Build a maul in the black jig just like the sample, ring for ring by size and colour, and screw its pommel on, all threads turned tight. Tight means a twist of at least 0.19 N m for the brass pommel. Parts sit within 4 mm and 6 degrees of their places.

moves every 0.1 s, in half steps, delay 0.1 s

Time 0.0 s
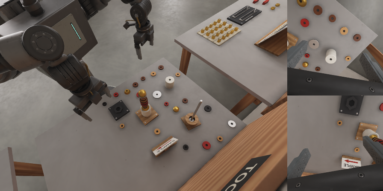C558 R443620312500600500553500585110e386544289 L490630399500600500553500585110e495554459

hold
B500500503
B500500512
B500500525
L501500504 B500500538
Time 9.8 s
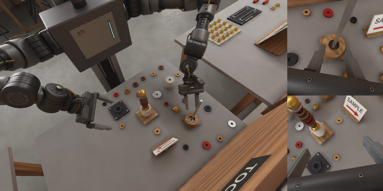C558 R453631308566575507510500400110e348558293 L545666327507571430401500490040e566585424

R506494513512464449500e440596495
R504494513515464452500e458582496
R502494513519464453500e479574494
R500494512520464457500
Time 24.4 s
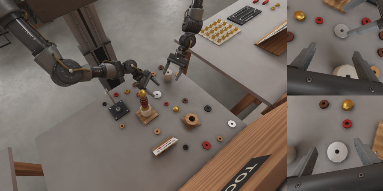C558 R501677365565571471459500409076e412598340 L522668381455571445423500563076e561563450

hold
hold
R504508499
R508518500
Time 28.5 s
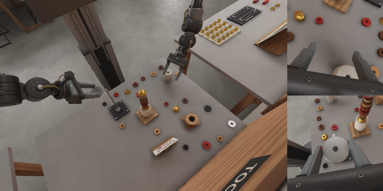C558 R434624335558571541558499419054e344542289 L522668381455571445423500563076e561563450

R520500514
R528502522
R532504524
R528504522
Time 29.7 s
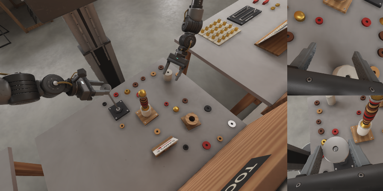C558 R442628341558571541558500419054e353548288 L522668381455571445423500563076e561563450

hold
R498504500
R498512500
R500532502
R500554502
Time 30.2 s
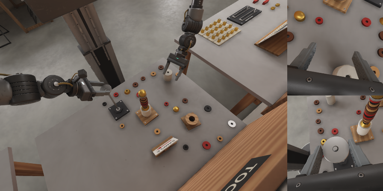C558 R442630341558571541558499419054e353548288 L522668381455571445423500563076e561563450

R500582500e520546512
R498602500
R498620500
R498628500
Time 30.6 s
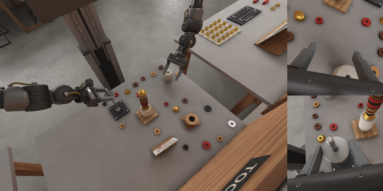C558 R442646341557571541558500419054e357558291 L522668381455571445423500563076e561563450

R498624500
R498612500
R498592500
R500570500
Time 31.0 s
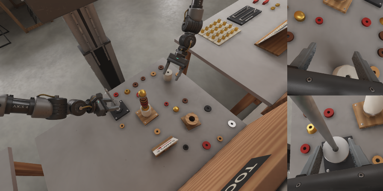C558 R442672341558571541558500419054e363574299 L522668381455571445423500563076e561563450

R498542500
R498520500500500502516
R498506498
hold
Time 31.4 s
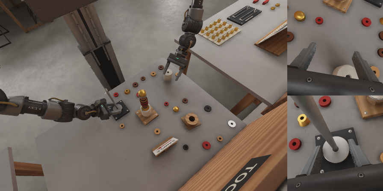C558 R442682341557571541558500419054e366581303 L522668381455571445423500563076e561563450

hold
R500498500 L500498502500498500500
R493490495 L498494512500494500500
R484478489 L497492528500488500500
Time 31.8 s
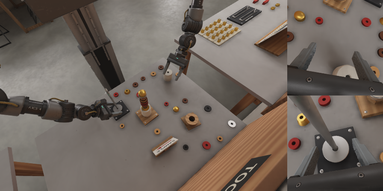C558 R442682341557571541558500419070e366581303 L522668381456571445422500563076e561563451

R472454476500502500500 L497494550500474500500
R469430470e456442465 L496496566500464500500
R485402462500506498500e455424459 L497502560500470500500
R504382460500510498477 L498508540498480500500
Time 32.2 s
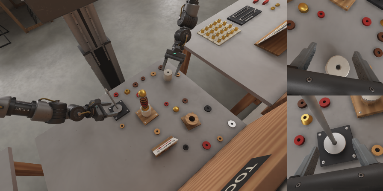C558 R437673337557571540557500418070e360573298 L521666390465571439413500549076e561563462

R516372458502514500500 L501508516
R524372458502514500500
R526372460500514500500
R527372462500516500500
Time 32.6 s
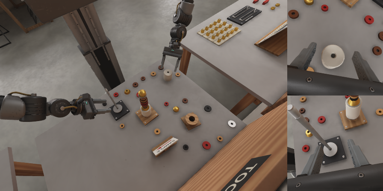C558 R439647328561571535550500413047e351556291 L521668396471570435409500541076e560564467

R527370464500516500500e483422483
R529374465502514500500e491422484
R527388466502510500500e494428487
R524406470500508500500e498444491
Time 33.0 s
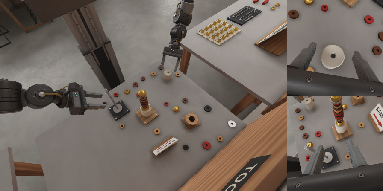C558 R445621320565571528539500408047e347540288 L521667396471570435409500541076e560564467

R519436477500506500500e501460494
R511462486
R505484495
hold
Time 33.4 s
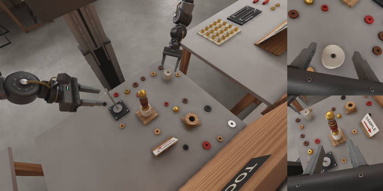C558 R449606315566571525535500406047e347531286 L521668396471570435409500542076e560564467

hold
hold
L498510500
L496524497
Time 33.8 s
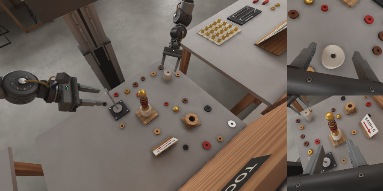C558 R449605315566571525535500406047e347530286 L521668396471570435409500541076e560564467

L497542495
L499554496
L498548500
L500532500500498500460
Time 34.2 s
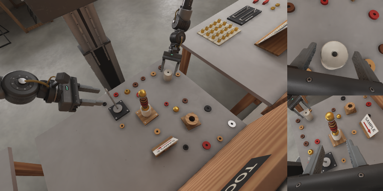C558 R449605315566571525535500406047e347530286 L520677395471570435409500542076e557570464

L502516500502498500460
L500506500502500500460
L500500500500500500460
L498496500500500500490
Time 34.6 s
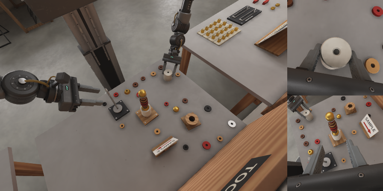C558 R449605315566571525535500406047e347530286 L520680395471571436409500541056e555573462

L494484497500502500490
L487466491500504498490
L469442480500508498500e522464492
L448418464500512500500
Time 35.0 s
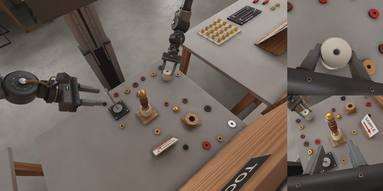C558 R449605315566571525535500406047e347530286 L518675394470571436410500543056e556571463

L432408452500516502500
L421404444500520502500
L415406441500522502500
L414410441498522500500e512474435
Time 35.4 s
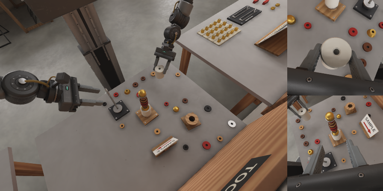C558 R449605315566571525535500406047e347530286 L504656384462571440415500553056e561563458

L412414440500522500500
L410414438500524500500
L410416438500524502500
L408418438500524502500e489468386
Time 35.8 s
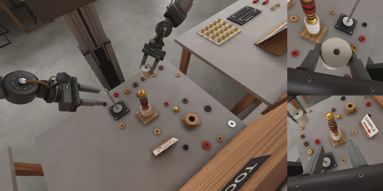C558 R449605315566571525535500406047e347530286 L485638371453571447425500567056e563558442

L406422437500522500500e479462374
L406424435500520500500e468458370
L408432438500518500500e458460376
R498500500 L415446443500514500500e454464389
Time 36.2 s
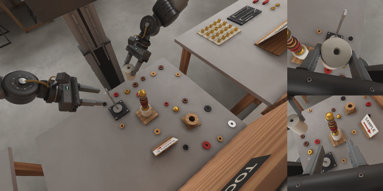C558 R449605315566571525535500406047e347530286 L466622358445571455437500577056e559550417

L437468457500510500500
L461486472
L482496488
L496498497
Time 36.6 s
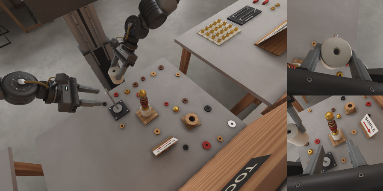C558 R449605315566571525535500406047e347530286 L454617349443571459442500581056e551545399

hold
hold
L486498489
L470498478
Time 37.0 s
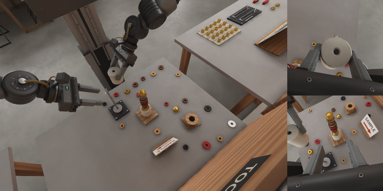C558 R449605315566571525535500407047e347530286 L454617349443571459441500581056e550546398

L455500469
L450502464
L453502467
L462502474
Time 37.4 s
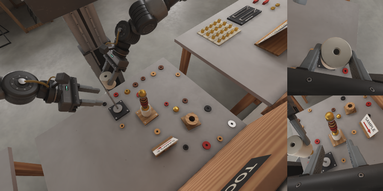C558 R449605315566571525535500406047e347530286 L445617342443571459441500581056e543547391

L477504483
L487504491
L496506497e495500495
L500508500
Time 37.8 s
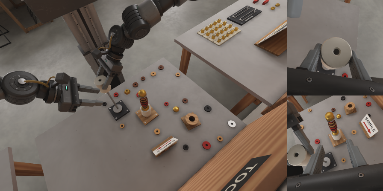C558 R449605315566571525535500406047e347530286 L440618339443571459441500581056e538548386

L500510500
L500512502
hold
L502502500
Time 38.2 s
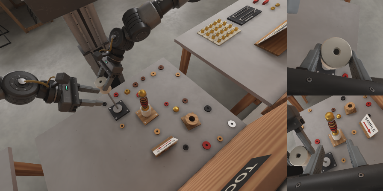C558 R449605315566571525535500406047e347530286 L440621339443571459441500581056e537550386

hold
hold
L500504500
L500512500
L500530502
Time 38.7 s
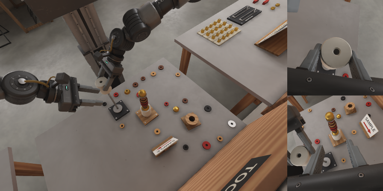C558 R449605315566571525535500406047e347530286 L440621339443571459441500581056e537550386

L500550502
L500578500
L500600500
L502616502e471576523
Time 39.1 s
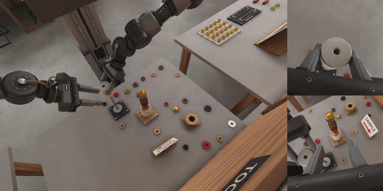C558 R449605315566571525535500406047e347530286 L440631339443571459441500581056e535558388

L502622502e463574522
L502620502e459570521
L500612500
L500590500
